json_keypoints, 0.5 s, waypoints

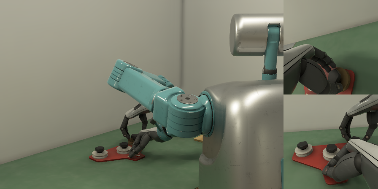R 458 313 18, -7 66 -74, 99 10 0, 0, tips 18 42 124, 17 50 125, 6 45 63. L 596 275 42, 0 1 -100, -12 -99 -1, 38, tips 14 -19 125, 25 -73 126, 6 -73 125. Base. Camera -842 562 550, 95 -21 -23, -22 -98 -1
{"right": {"points": [466.2, 233.3, 107.2, 448.2, 311.9, 17.9, 468.1, 314.0, 17.9], "thumb": [17.9, 42.2, 123.8], "index": [17.1, 49.9, 125.2], "middle": [6.3, 45.0, 62.8]}, "left": {"points": [595.2, 273.6, 161.8, 592.1, 245.8, 41.6, 599.1, 303.7, 42.1], "thumb": [14.3, -19.3, 124.6], "index": [24.5, -72.6, 126.1], "middle": [5.9, -72.7, 125.3]}, "base": [0.0, 0.0, 0.000]}

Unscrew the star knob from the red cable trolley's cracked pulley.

{"right": {"points": [466.1, 234.4, 101.9, 447.9, 311.6, 11.4, 467.7, 313.7, 11.3], "thumb": [20.2, 74.9, 106.2], "index": [24.6, 15.9, 104.7], "middle": [6.3, 45.1, 62.7]}, "left": {"points": [594.9, 274.6, 161.9, 565.7, 261.2, 41.7, 625.4, 288.3, 42.0], "thumb": [15.2, -16.7, 124.6], "index": [23.5, -76.6, 125.1], "middle": [6.0, -76.7, 125.3]}}
